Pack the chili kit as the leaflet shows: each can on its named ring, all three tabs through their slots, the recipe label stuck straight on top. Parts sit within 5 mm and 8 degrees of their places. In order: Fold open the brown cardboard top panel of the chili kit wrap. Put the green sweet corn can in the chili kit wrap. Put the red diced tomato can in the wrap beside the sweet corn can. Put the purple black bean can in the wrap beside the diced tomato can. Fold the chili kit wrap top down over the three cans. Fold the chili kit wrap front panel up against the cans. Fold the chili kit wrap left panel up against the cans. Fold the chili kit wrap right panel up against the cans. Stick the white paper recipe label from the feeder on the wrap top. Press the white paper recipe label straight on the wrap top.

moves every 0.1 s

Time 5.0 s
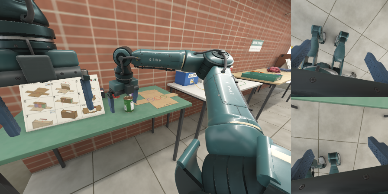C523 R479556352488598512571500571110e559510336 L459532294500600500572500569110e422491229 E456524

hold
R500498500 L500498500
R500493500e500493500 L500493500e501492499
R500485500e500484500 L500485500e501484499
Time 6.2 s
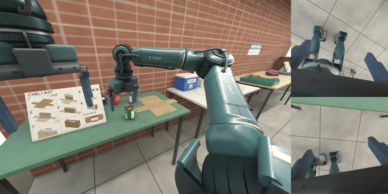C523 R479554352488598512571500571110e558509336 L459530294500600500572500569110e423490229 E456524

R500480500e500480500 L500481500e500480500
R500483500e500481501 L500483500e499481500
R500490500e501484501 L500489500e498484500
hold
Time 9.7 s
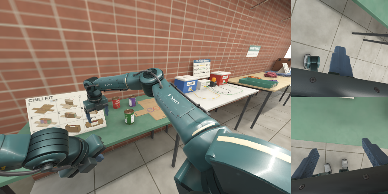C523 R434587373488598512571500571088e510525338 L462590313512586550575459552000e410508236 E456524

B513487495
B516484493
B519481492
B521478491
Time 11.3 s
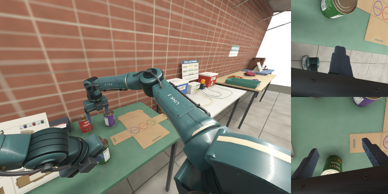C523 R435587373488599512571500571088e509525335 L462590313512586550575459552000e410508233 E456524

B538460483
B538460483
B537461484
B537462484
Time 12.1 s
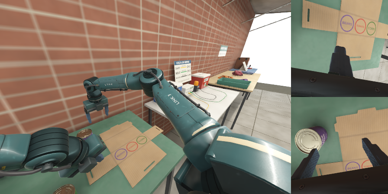C523 R435587373488599512571500571088e509525336 L462590313512586550575459552000e410508234 E456524

B528471488
L500500499 B526473489
B523476490
B521479491
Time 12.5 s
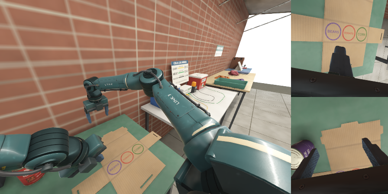C523 R434587373487599512571500571088e509525337 L462590313512586550575459552000e410508235 E456524

B518482492
B515485493
B511488495
B508492497
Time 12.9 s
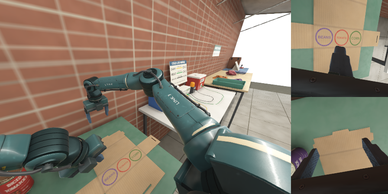C523 R434587373488599512571500571088e510525338 L462591313512586550575459552000e410508236 E456524

B505495498
hold
hold
hold
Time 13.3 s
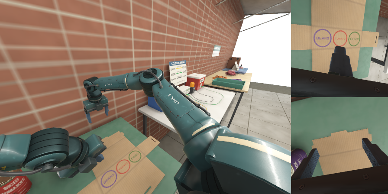C523 R434587373488598512571500571088e510525338 L462590313512586550575459552000e410508237 E456524

hold
hold
E502501
E518509
E547525
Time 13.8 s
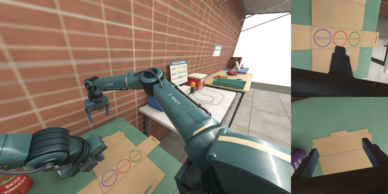C524 R437587374488598512572500569088e512524338 L464590314513586550576459551000e410508238 E456524

E581543
E610558
E626566
E624565
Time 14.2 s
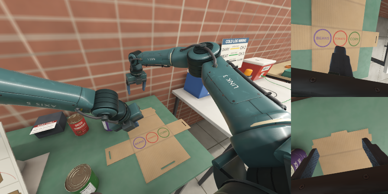C536 R500582390494598516593500536088e555520327 L501585324531586540590459517000e422503275 E480536

E605555
E572538
hold
hold
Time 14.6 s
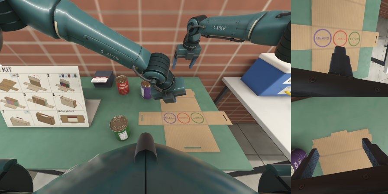C547 R559578382500598517600500499088e587515304 L536581320544586526590459484000e445499303 E501547

hold
hold
hold
hold
R500502500 L500503500
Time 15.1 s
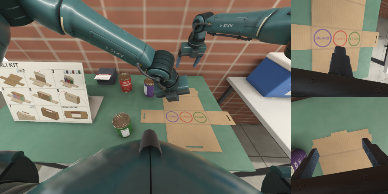C548 R562578381500598517600500498088e588515302 L537581320544586526589459482000e446499304 E502548

R500515501 L499518501
R499530502 L499536503
R499542502 L498549504
R499546503 L498553504
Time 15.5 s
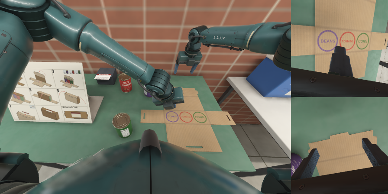C548 R561592382500599517600500497088e588521304 L537597321544586525590459482000e449506308 E502548

R499548502 L497546503
R499547503 L498536502e507525508
R499539502e495525505 L499519502
R499528501e497520503
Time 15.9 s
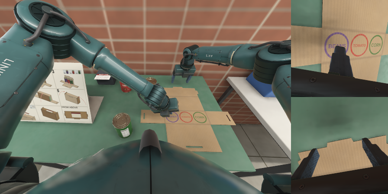C548 R561610383501599517600500497088e586532307 L536610322545586525589459482000e452517312 E502548

R499515500e499512501 L499500500
hold
hold
hold
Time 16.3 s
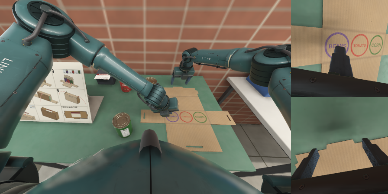C548 R561612383501599517600500497088e586535307 L536610322544586526589459482000e452517312 E502548

hold
hold
hold
L500501499
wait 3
R500511503500501500492 L501510500
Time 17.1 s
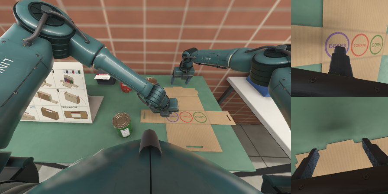C548 R561612383501598517600500497088e586534307 L536610322544586526589459482000e452517312 E502548

R499522505 L501519501
R499524504500501500500 L501520501501501501500
R500516502 L500513501
R500508500 L500510499
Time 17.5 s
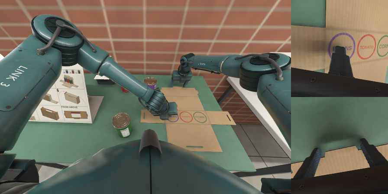C548 R561620384501598517600500495080e582540308 L537617322544586526590460481000e453523313 E502548

L500508500
L500505501
hold
R500504500500500500476
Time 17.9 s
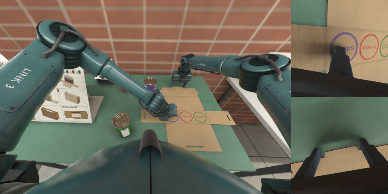C548 R561620385500598518600500495080e582541308 L537619322544586526590460481000e453525314 E502548

hold
L500502501
hold
R503504499
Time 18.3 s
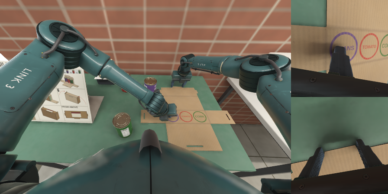C548 R560620385499598518600501496067e583541308 L537619322544586526589460481000e453525314 E502548

hold
R502504499499500498500
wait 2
R502495499
R502485498
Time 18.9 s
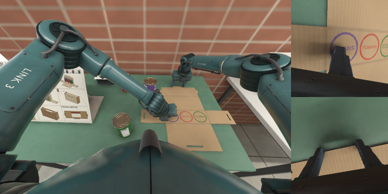C548 R561618384500598518600500495066e583540308 L537619322544586526590460481000e453525313 E502548

R501476497
R500472495
R500465491
R499457486
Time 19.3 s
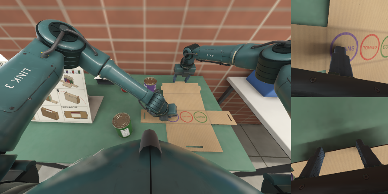C548 R561604382501598518600500495065e587532306 L537618321544586526589460481000e453525313 E502548

R499456479e519465487 L500502502500499500500
R498458475
R498462469498500500500
R498465465
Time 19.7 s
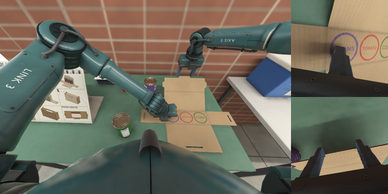C548 R561587372501598519600500495064e596518300 L537619321544586526590459481000e453525314 E502548

R498469462
R497472458 L500502502
R497478455
R497483453498500501490e521485475
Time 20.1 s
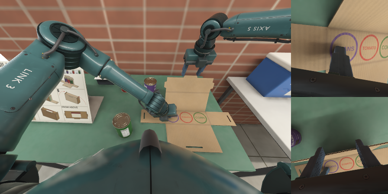C548 R560574355501598520600500495063e606509290 L537619322544586526590460481000e453525314 E502548

R497489451e520488475
R497494451e519492476
R497500458
R497503468
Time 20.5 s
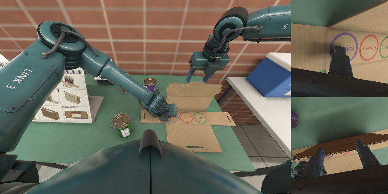C548 R559570337501598519600500495063e614504280 L537619322544586526590460481000e453526314 E502548

R498505481
hold
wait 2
R500501501500500500500
hold
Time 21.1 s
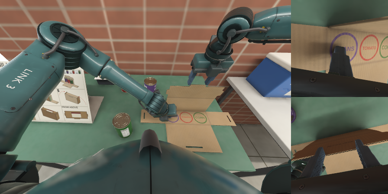C548 R559570334501598519600500495063e615504277 L537619322544586526590460481000e453525314 E502548

hold
hold
R500500500
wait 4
R500500501500500500522
hold
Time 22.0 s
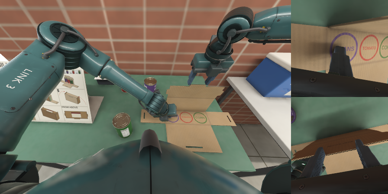C548 R559570334501598519600500495067e615504277 L537619322544586526590460481000e453525314 E502548

hold
hold
hold
hold
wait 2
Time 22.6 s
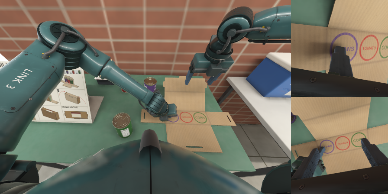C548 R559570334501598519600500495085e615504277 L537619322544586526590460481000e453526314 E502548

L497494502
L493480504499499501500
L485469509498496501500
R500500499 L472467515496493503500
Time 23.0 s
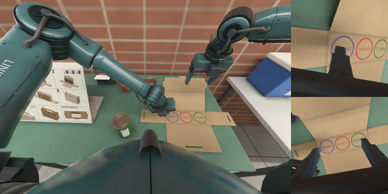C548 R559570334501598519600500495085e615504277 L533612323543587526590460484000e450518312 E502548

L462468520495491504500
L460469520495491504500
R498494499499500500511 L460470520494491504500
R494484497 L460470520494491504500
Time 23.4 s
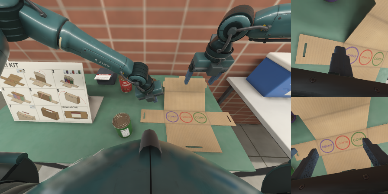C548 R558568333501598518600500495094e615504277 L514597333533591524594466501000e436506307 E502548

R482485493498504501500 L459469521495490504500
R466498487498509501500 L459470520495490504500
R456509483498511501500e471486519 L459471520494491505500
R453513481497512501500e466486521 L457472519494491505500
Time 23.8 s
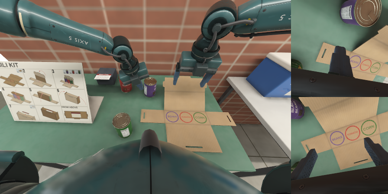C548 R543567327502599515598501482096e607499282 L497583342524595520594472517000e422502302 E502548

R453513480497512502500e464489521 L455475516494490504500
R452513481497512502500e462491521 L452478513495490504500
R452512481498512502500e459493520 L449482510495490505500
R451512481498512502500e457495518 L448484508495490505500
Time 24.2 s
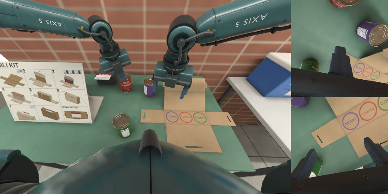C548 R523573319502599510594501465096e591495291 L476574347516597516592480533000e410501295 E502548

R452513481498512502500e456497516 L448486504494491504500e473507485
R453512481497512502500e455499513 L447486501494491504500e473508484
R452512481497512501500e454500511 L447485495494490505500e475505482
R452512481498512502500e453503509 L450483486494490505500e474507480
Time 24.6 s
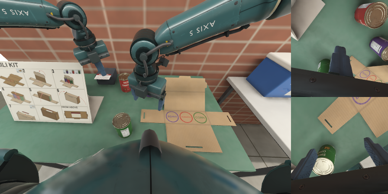C548 R502578311502600505586501448096e571494297 L453568346508599509587489547000e399503288 E502548

R452512481498511502500e454505507 L455482478494490505500e473506476
R452512482497511502500e454506504 L459482470495490505500
R457511483498511502500e459507501 L466483469495491505500
R465509486499509501500e467507500 L474485472496493504500e482507479
